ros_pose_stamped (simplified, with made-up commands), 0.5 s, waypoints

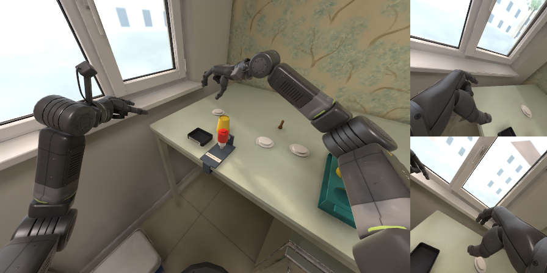R 638 -117 1222, 37 32 -87, 67 56 49, 62, tips 15 9 125, 24 85 125, 6 85 125, -10 40 66, -22 39 59. L 568 169 1196, 55 -67 -50, -77 -64 1, 57, tips 15 2 124, 15 -96 125, 6 -44 74, -10 -40 66, -22 -39 60. Base. Head -8 38. Camera 88 -12 1430, 77 -11 -63, -14 -99 0
right_pose: {position: {x: 0.6380, y: -0.1165, z: 1.2219}, orientation: {x: 0.409, y: 0.878, z: 0.229, w: 0.103}}
right_gripper: {position: 0.0618}
right_thumb: {thumb_x: 0.0153, thumb_y: 0.0086, thumb_z: 0.1248}
right_index: {index_x: 0.0238, index_y: 0.0852, index_z: 0.1255}
right_middle: {middle_x: 0.0062, middle_y: 0.0855, middle_z: 0.1254}
right_ring: {ring_x: -0.0097, ring_y: 0.0405, ring_z: 0.0658}
right_little: {little_x: -0.0216, little_y: 0.0389, little_z: 0.0593}
left_pose: {position: {x: 0.5684, y: 0.1685, z: 1.1965}, orientation: {x: 0.785, y: -0.364, z: 0.453, w: 0.216}}
left_gripper: {position: 0.0567}
left_thumb: {thumb_x: 0.0150, thumb_y: 0.0021, thumb_z: 0.1243}
left_index: {index_x: 0.0153, index_y: -0.0957, index_z: 0.1252}
left_middle: {middle_x: 0.0063, middle_y: -0.0435, middle_z: 0.0743}
left_ring: {ring_x: -0.0101, ring_y: -0.0399, ring_z: 0.0661}
left_little: {little_x: -0.0215, little_y: -0.0394, little_z: 0.0599}
base: {forward: 0.0000, left: 0.0000, turn_left: 0.000}
head: {pan: -0.140, tilt: 0.665}

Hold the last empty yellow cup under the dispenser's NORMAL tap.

right_pose: {position: {x: 0.6441, y: -0.1651, z: 1.1505}, orientation: {x: 0.617, y: 0.783, z: 0.067, w: 0.033}}
right_index: {index_x: 0.0238, index_y: 0.0855, index_z: 0.1255}
right_middle: {middle_x: 0.0063, middle_y: 0.0852, middle_z: 0.1254}
right_ring: {ring_x: -0.0097, ring_y: 0.0405, ring_z: 0.0661}
right_little: {little_x: -0.0213, little_y: 0.0390, little_z: 0.0596}
left_pose: {position: {x: 0.5683, y: 0.1684, z: 1.1966}, orientation: {x: 0.784, y: -0.364, z: 0.454, w: 0.216}}
left_thumb: {thumb_x: 0.0150, thumb_y: 0.0027, thumb_z: 0.1240}
left_index: {index_x: 0.0152, index_y: -0.0957, index_z: 0.1252}
left_middle: {middle_x: 0.0063, middle_y: -0.0435, middle_z: 0.0742}
left_ring: {ring_x: -0.0102, ring_y: -0.0404, ring_z: 0.0658}
left_little: {little_x: -0.0209, little_y: -0.0391, little_z: 0.0598}
base: {forward: -0.0001, left: -0.0001, turn_left: 0.000}
head: {pan: -0.139, tilt: 0.665}
